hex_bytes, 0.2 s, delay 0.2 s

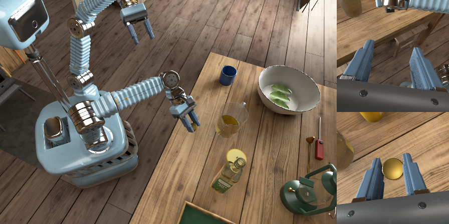R 126 740 418, 50 72 -49, -69 -2 -73, 31. L -81 524 693, 41 60 -69, -88 6 -47, 56. Camera 869, 3 84 55, 100 -3 0

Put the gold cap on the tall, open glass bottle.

63776086E8227387BEFD37FD7FF7FC800800800677
